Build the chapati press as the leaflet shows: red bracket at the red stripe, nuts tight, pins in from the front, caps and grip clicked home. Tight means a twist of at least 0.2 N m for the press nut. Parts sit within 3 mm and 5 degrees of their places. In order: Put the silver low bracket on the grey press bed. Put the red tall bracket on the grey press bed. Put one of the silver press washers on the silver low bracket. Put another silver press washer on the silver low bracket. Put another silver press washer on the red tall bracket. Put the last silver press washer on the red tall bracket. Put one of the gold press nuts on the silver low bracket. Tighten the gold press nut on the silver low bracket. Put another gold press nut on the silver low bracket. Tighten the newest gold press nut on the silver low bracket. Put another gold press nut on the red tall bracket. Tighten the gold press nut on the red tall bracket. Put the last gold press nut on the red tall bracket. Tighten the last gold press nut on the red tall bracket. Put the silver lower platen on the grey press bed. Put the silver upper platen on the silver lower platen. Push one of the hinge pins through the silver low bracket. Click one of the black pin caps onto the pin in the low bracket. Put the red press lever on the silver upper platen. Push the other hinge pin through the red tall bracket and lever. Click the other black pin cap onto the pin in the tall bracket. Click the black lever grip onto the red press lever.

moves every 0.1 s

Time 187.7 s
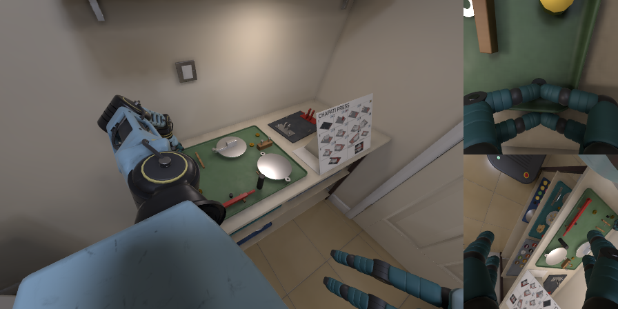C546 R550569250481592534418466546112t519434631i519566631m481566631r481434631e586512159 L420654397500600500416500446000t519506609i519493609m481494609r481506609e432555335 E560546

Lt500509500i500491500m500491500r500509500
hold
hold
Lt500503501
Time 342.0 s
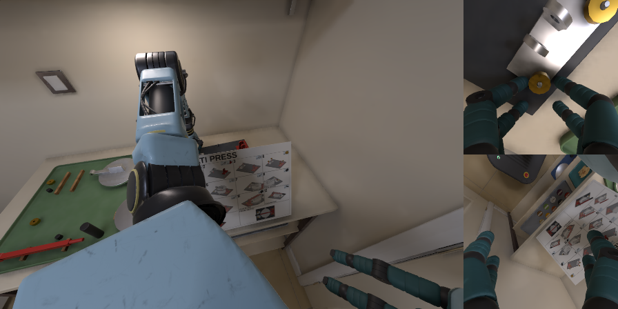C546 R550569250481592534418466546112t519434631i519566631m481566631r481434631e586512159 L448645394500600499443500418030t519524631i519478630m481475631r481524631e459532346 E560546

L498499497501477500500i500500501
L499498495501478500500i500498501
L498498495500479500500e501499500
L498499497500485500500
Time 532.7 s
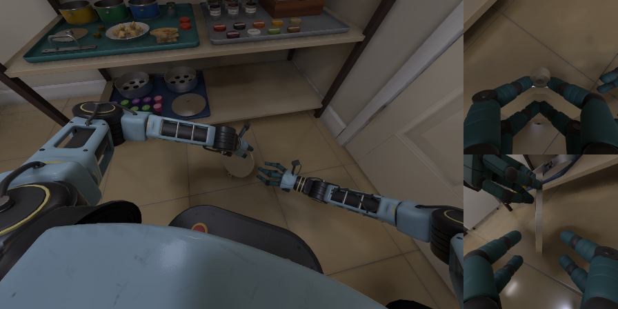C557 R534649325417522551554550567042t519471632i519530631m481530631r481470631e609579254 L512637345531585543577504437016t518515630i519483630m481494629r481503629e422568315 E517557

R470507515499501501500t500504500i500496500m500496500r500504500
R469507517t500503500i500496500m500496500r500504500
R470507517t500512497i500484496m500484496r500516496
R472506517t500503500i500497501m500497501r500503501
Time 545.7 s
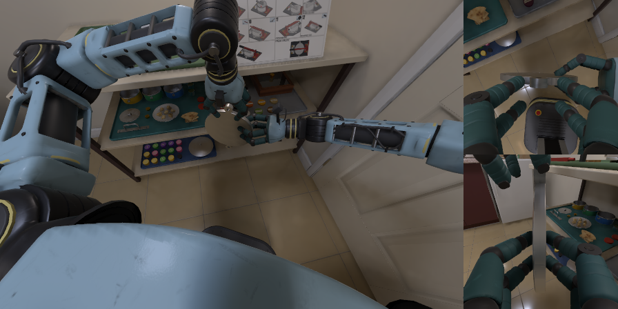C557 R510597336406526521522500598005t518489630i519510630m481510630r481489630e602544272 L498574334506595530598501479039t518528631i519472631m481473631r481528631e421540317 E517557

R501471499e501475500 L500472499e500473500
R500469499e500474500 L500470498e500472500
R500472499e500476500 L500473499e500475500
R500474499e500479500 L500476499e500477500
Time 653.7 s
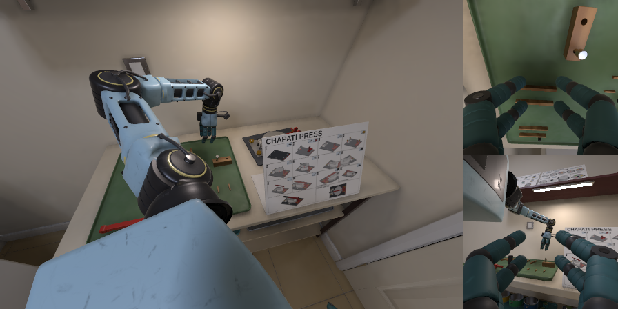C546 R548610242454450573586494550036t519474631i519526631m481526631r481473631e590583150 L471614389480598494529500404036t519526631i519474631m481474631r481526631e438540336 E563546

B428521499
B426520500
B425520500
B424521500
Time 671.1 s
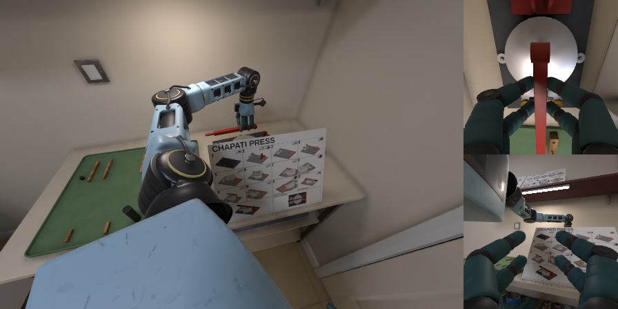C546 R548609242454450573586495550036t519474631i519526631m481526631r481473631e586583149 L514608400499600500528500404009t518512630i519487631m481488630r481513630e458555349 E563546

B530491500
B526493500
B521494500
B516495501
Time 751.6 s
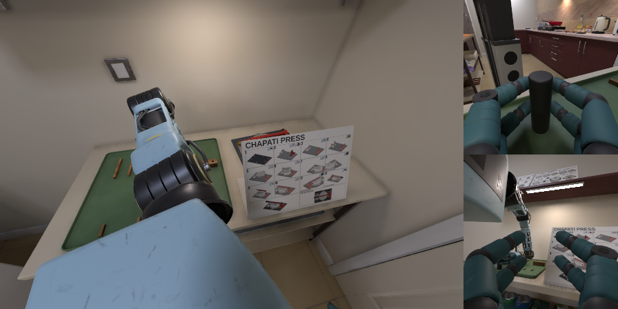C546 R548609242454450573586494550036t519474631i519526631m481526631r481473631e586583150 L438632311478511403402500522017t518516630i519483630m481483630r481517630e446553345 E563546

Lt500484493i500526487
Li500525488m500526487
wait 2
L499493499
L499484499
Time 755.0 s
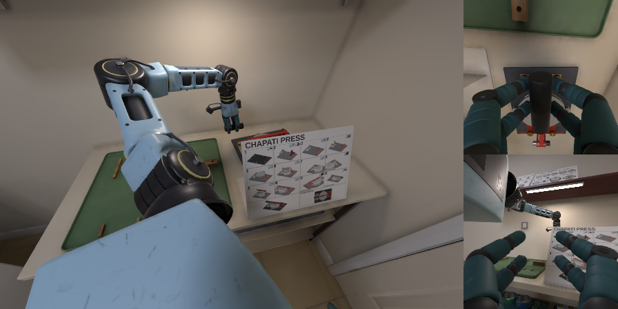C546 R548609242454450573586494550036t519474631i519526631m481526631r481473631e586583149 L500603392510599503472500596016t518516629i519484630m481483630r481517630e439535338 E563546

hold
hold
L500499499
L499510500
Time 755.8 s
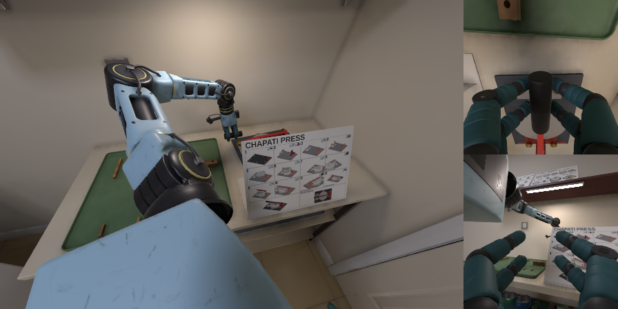C546 R548609242454450573586494550036t519474631i519526631m481526631r481473631e586583150 L499618393512599503474500597016t518516629i519484630m481483630r481517630e441538339 E563546

L498543502
L500530500
hold
hold
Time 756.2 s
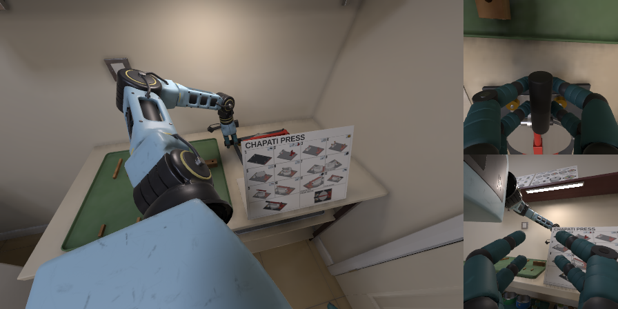C546 R548609242454450573586494550036t519474631i519526631m481526631r481473631e586583149 L499628394513599503474500597016t518516629i519484630m481483630r481517630e443542342 E563546

hold
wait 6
L500498498
L501498496500500499500
L503499495499499499500
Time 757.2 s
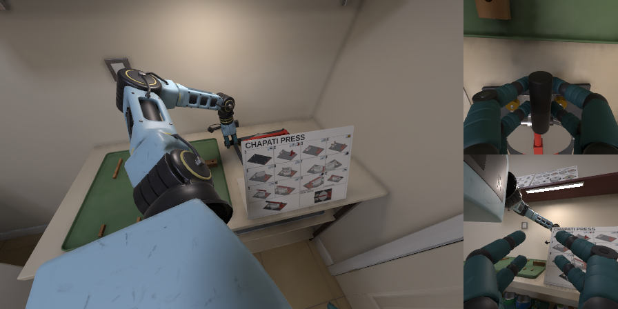C546 R548609242454450573586494550036t519474631i519526631m481526631r481473631e586583150 L499628394513599504474500597016t518516629i519484630m481483630r481517630e443541342 E563546

L504499495
L505499497
L506499498
L506499500
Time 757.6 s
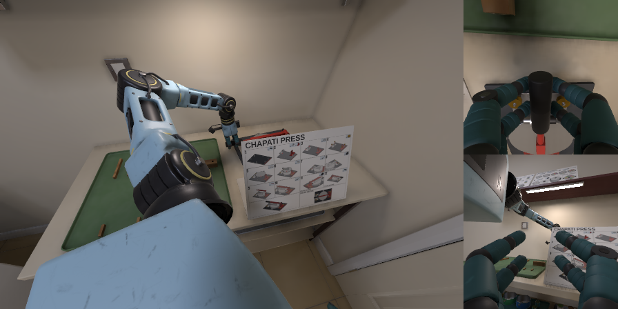C546 R548609242454450573586494550036t519474631i519526631m481526631r481473631e586583150 L501628393513599503474501596016t518516629i519484630m481483630r481517630e443542342 E563546

L507499500
L507499501
L507499501
L506499501
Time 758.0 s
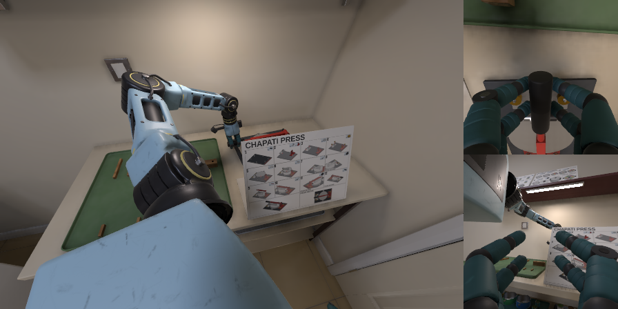C546 R548609242454450573586494550036t519474631i519526631m481526631r481473631e586583150 L503628393513599503474501596016t518516629i519484630m481483630r481517630e444544343 E563546

L506499501
L506498501
L507498501
L507499500
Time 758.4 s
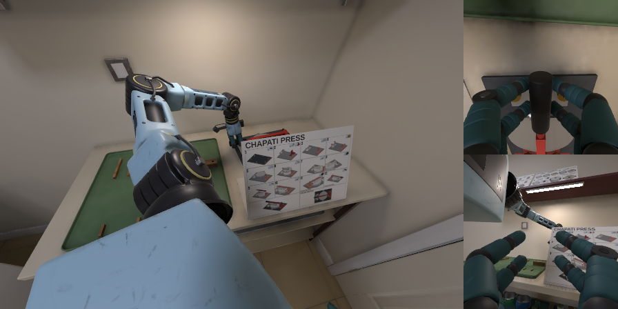C546 R548609242454450573586494550036t519474631i519526631m481526631r481473631e586583150 L505628394513599503474501596016t518516629i519484630m481483630r481517630e446545344 E563546

L507499500
L507499501
L507499501
L507499501501500499500
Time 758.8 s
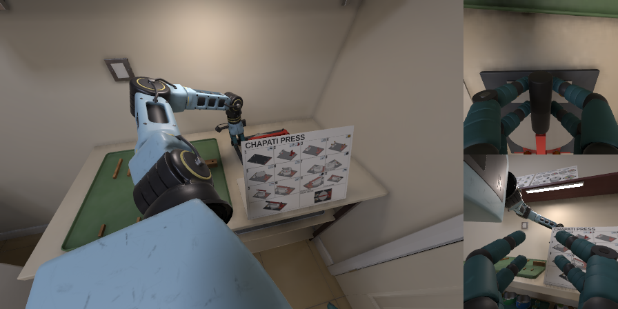C546 R548609242454450573586494550036t519474631i519526631m481526631r481473631e586583150 L508628395513599503474501596016t518516629i519484630m481483630r481517630e447547345 E563546

L506499500
L505498500
hold
hold
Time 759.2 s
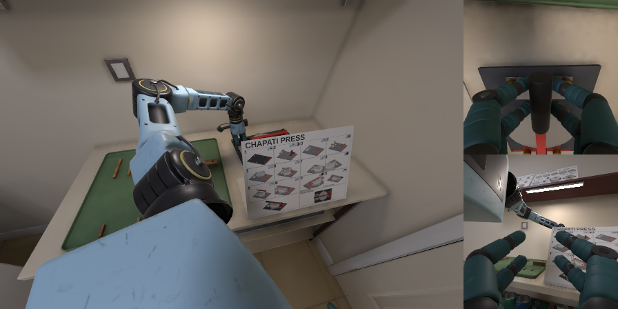C546 R548609242454450573586494550036t519474631i519526631m481526631r481473631e586583149 L510628395514599503474500596016t518516629i519484630m481483630r481517630e448548345 E563546

L500499499t501486495m500527487
hold
hold
L501499499i500521490r500473486
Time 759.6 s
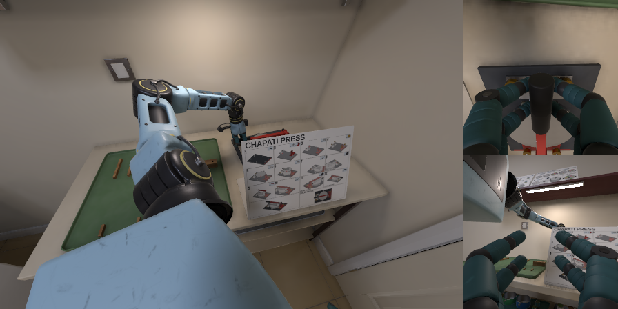C546 R548609242454450573586494550036t519474631i519526631m481526631r481473631e586583150 L510628395514599504473500596010t519513629i519488629m481485630r481516630e448548345 E563546

L502499499
L504499500500500501500
L505499500
L506499501
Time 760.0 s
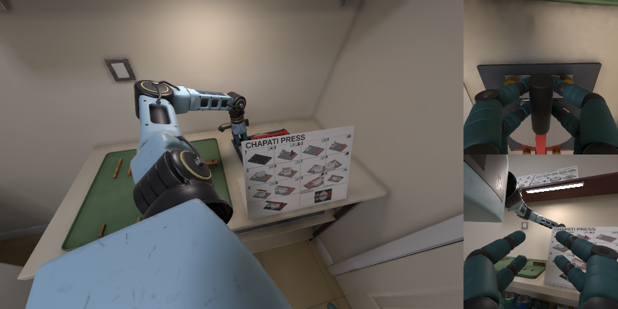C546 R548609242454450573586494550036t519474631i519526631m481526631r481473631e587583150 L511628396514599504473500596010t519513629i519487629m481485630r481516630e449549346 E563546

L507498501
L507498500
L507498500
L507498500
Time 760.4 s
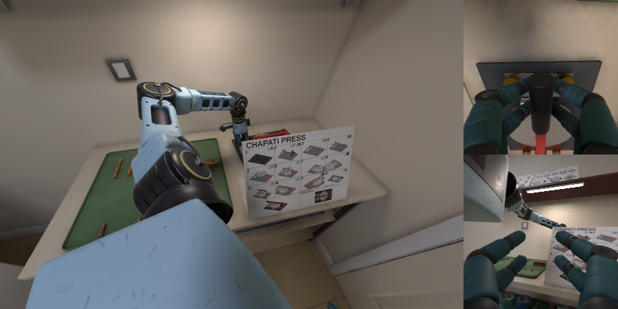C546 R548609242454450573586494550036t519474631i519526631m481526631r481473631e587583150 L513628396514599503473500596010t519513629i519487629m481485630r481516630e450550346 E563546

hold
hold
hold
L507499501
L508499501
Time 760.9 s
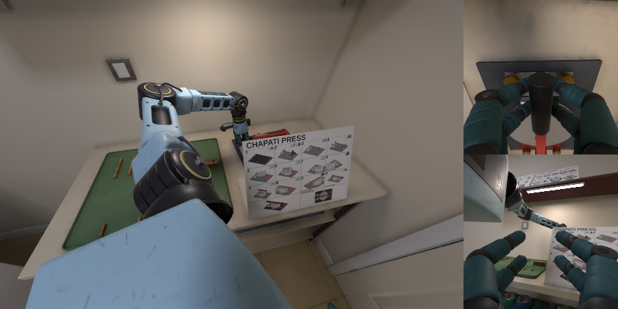C546 R548609242454450573586494550036t519474631i519526631m481526631r481473631e587583150 L513627396513599504473500596010t519513629i519487629m481485630r481516630e451551347 E563546

L509499501
L510499501
Lt499487494i500522489m500525488r500475488
L510499501
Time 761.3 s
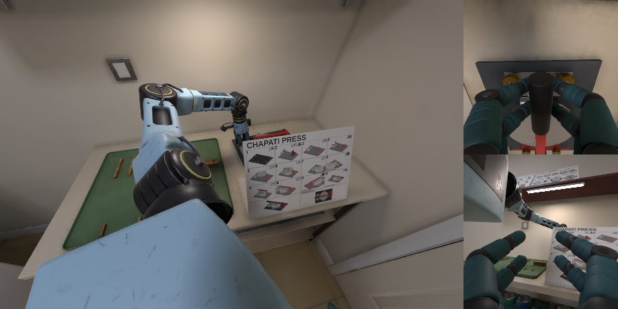C546 R549609242454450573586494550036t519474631i519526631m481526631r481473631e588583150 L514627397513599504473500596010t519513629i519487629m481485630r481516630e452551347 E563546

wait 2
L508499500
L506499499
L504499498
L502499498
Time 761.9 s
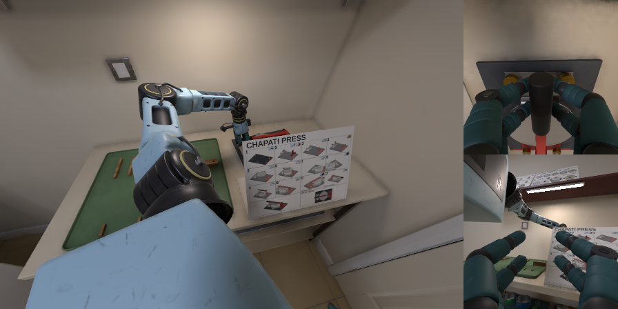C546 R549609242454450573586494550036t519474631i519526631m481526631r481473631e587583150 L513627396514599504473500596009t519513629i519488629m481485630r481516630e451551347 E563546

L500499497
L499499497
L497499496
L496499496
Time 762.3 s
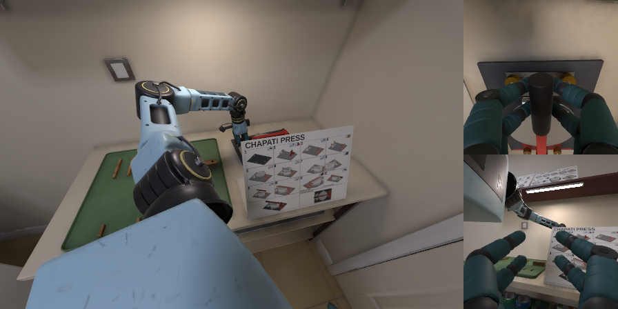C546 R548609242454450573586494550036t519474631i519526631m481526631r481473631e586583150 L512627395514599504473500596009t519513629i519488629m481485630r481516630e449549346 E563546

hold
L496499497
hold
hold
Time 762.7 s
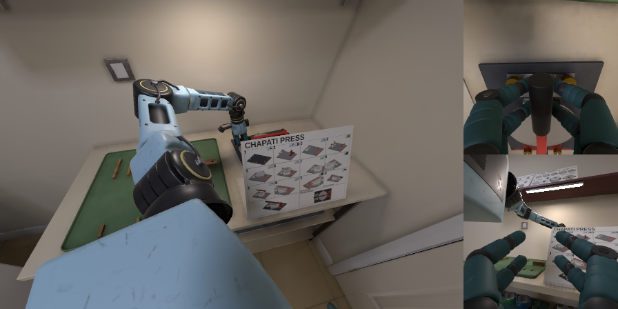C546 R548609242454450573586495550036t519474631i519526631m481526631r481473631e586583149 L511627395514599504473500596009t519513629i519488629m481485630r481516630e448548345 E563546

hold
L498498498
L499498498
hold
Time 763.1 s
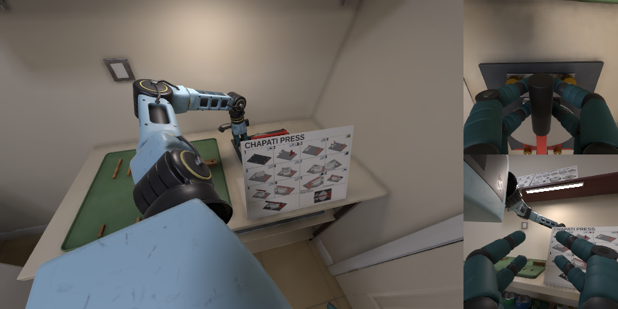C546 R548609242454450573586495550036t519474631i519526631m481526631r481473631e586583149 L511627395514599504473500596009t519513629i519488629m481485630r481516630e448548345 E563546

hold
hold
L499499499500500500500
hold
hold
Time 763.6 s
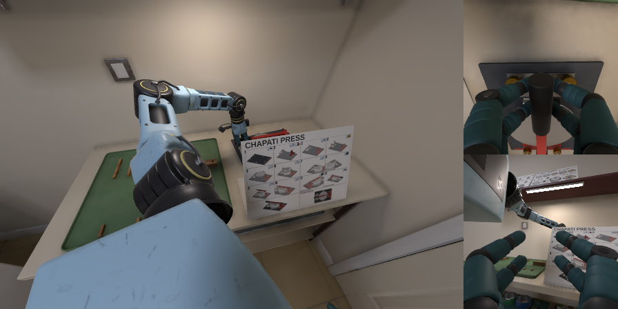C546 R548609242454450573586494550036t519474631i519526631m481526631r481473631e586583149 L511627395514599504473500596009t519513629i519488629m481485630r481516630e448548345 E563546

hold
hold
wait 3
L500499499500500500500t500491496i500515493m500517492r500482492
Lt500497499i500505498m500505498r500494498
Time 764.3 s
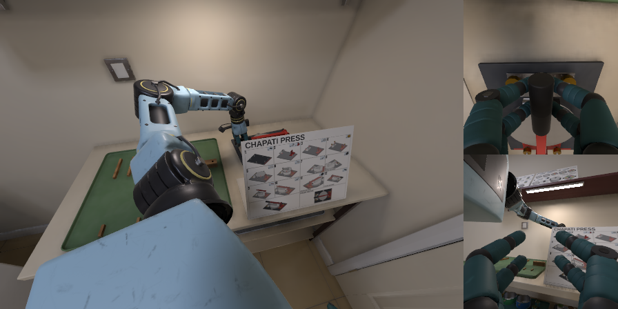C546 R548609242454450573586494550036t519474631i519526631m481526631r481473631e586583149 L511628395514599503473501596010t519513629i519488629m481485630r481516630e448549345 E563546

Lt500501500i500499500m500499500r500501500
L499498498t500503500i500497500m500497500r500503500
Lt500505500i500494500m500495500r500505500
Lt500514501i500485501m500487501r500513501
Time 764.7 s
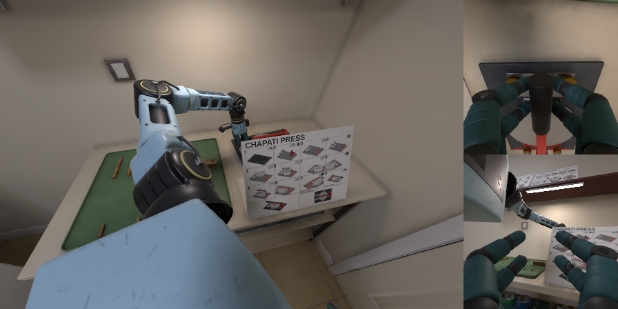C546 R548609242454450573586494550036t519474631i519526631m481526631r481473631e586583149 L511627395514599503473501596019t519518629i519483630m481481630r481520630e448549345 E563546

Lt500517502i500482501
L500499499i500488501r500508501
Lt500504500i500495500r500503500
Lt500499500
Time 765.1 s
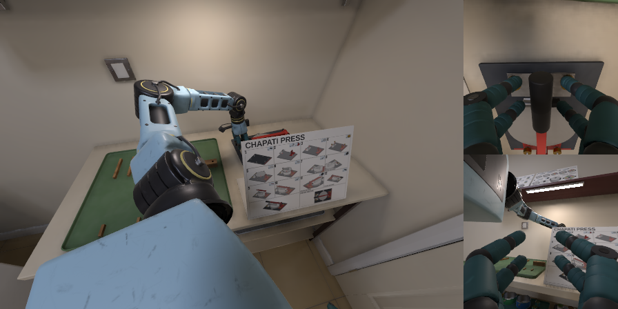C546 R548609242454450573586494550036t519474631i519526631m481526631r481473631e586583150 L511627395514599503473501596046t519531631i519469631m481471631r481530631e448549346 E563546

Li500501500
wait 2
L498483498500501501500
L498466498
L498449498
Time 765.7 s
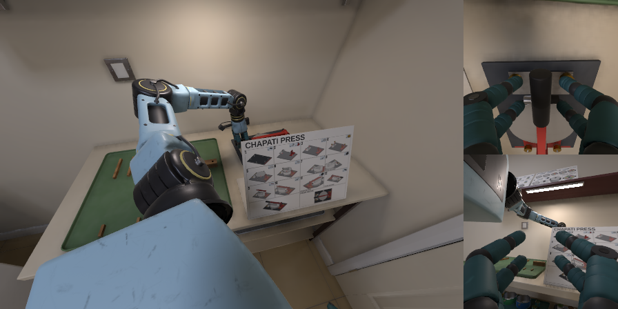C546 R548609242454450573586495550036t519474631i519526631m481526631r481473631e586583149 L511623395514599503473500596044t519530631i519470631m481470631r481530631e447547345 E563546

L499442498
L499437499
L500436499
L500436499
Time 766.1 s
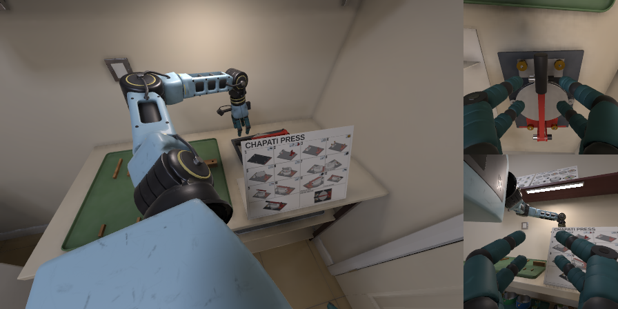C546 R548609242454449573586494550036t519474631i519526631m481526631r481473631e586583150 L511603395513599504473500596044t519530631i519470631m481470631r481530631e445543343 E563546

L500440499
L499457499
L499476498
hold
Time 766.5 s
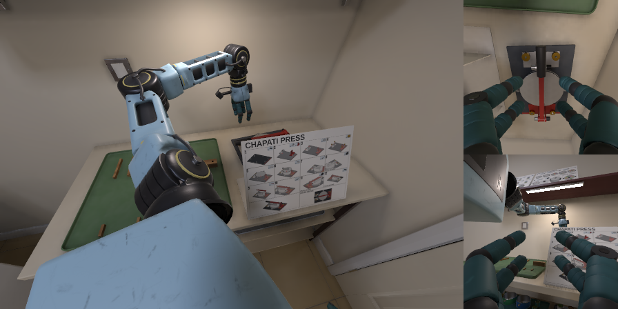C546 R548609242454449573586494550036t519474631i519526631m481526631r481473631e586583150 L511588395513599503474500596044t519530631i519470631m481470631r481530631e446543344 E563546

hold
hold
hold
hold
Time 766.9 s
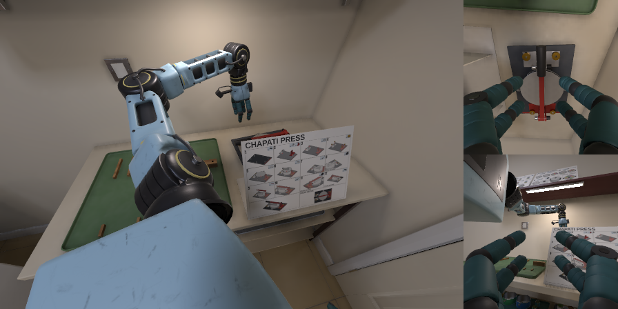C546 R548609242454450573586494550036t519474631i519526631m481526631r481473631e586583150 L511587395513599503474500596044t519530631i519470631m481470631r481530631e446543344 E563546

hold
hold
hold
hold
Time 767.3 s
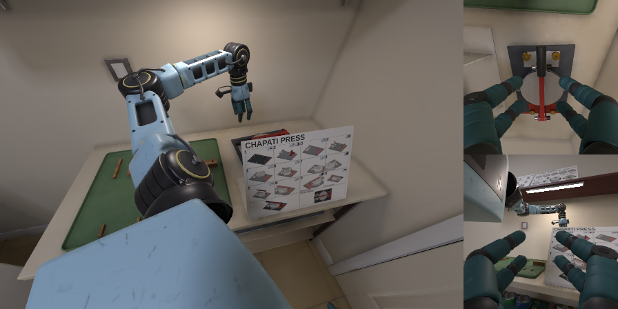C546 R548609242454450573586494550036t519474631i519526631m481526631r481473631e586583150 L511587395513599503474501596044t519530631i519470631m481470631r481530631e446543344 E563546

done
